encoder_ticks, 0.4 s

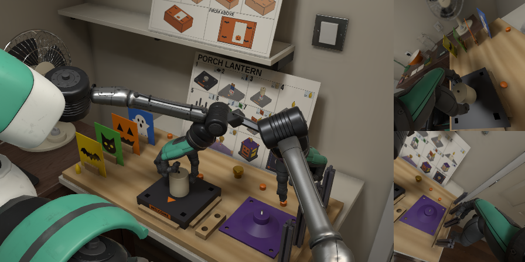R joints 77 75 -54 120 -112 81 -135, 493 -292 1044, -1 0 -100, 100 -6 -1, 40, tips 15 19 124, 24 74 125, 6 74 125, -10 40 66, -22 39 60. L joints 104 -4 -107 60 95 -115 164, 505 8 936, 0 0 -100, 24 -97 0, 57, tips 15 -11 124, 23 -83 125, 7 -83 126, -10 -40 66, -22 -39 60. Torso joints 242. Base. Camera -119 -508 1556, 69 51 -52, 59 -81 0
2925,2906,1438,3418,775,2972,516,40,15,19,124,24,74,125,6,74,125,-10,40,66,-22,39,60,3235,2002,834,2726,3131,740,3913,57,15,-11,124,23,-83,125,7,-83,126,-10,-40,66,-22,-39,60,242,0,0,2048

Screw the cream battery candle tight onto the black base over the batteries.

2925,2906,1438,3418,775,2972,516,39,15,19,124,24,74,125,6,74,125,-10,40,66,-21,39,60,3236,2001,833,2726,3130,742,3912,48,15,-16,124,23,-78,125,7,-78,126,-10,-40,65,-21,-39,59,242,0,0,2048
